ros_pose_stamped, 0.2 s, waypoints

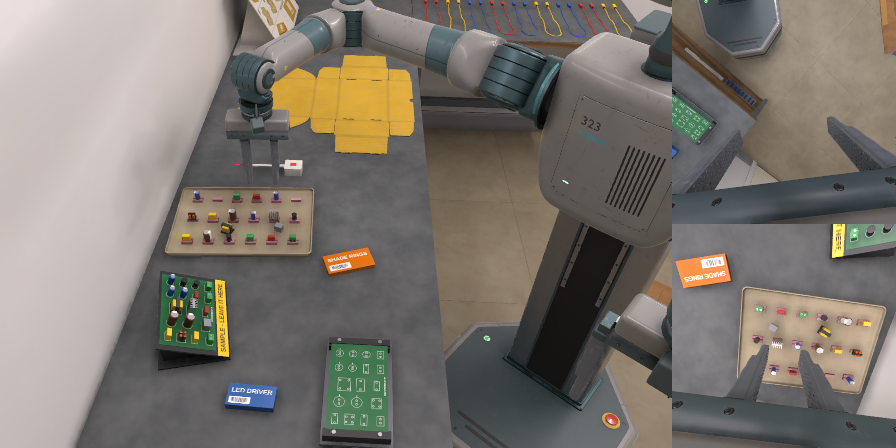R 394 -628 160, 0 -1 -100, 68 -74 0, 45. L 559 226 362, 0 0 -100, 0 100 0, 128. Base. Camera 1044 204 992, -53 -50 -68, -69 73 1
right_pose: {position: {x: 0.3939, y: -0.6284, z: 0.1602}, orientation: {x: 0.931, y: 0.364, z: -0.002, w: 0.002}}
right_gripper: {position: 0.0455}
left_pose: {position: {x: 0.5586, y: 0.2257, z: 0.3622}, orientation: {x: 0.000, y: -1.000, z: -0.001, w: 0.001}}
left_gripper: {position: 0.1280}
base: {forward: 0.0000, left: 0.0000, turn_left: 0.000}

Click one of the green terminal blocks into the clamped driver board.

right_pose: {position: {x: 0.3891, y: -0.5505, z: 0.0802}, orientation: {x: 0.931, y: 0.366, z: -0.003, w: -0.001}}
right_gripper: {position: 0.0233}
left_pose: {position: {x: 0.5586, y: 0.2258, z: 0.3621}, orientation: {x: 0.000, y: -1.000, z: 0.000, w: 0.001}}
base: {forward: 0.0006, left: 0.0006, turn_left: 0.001}
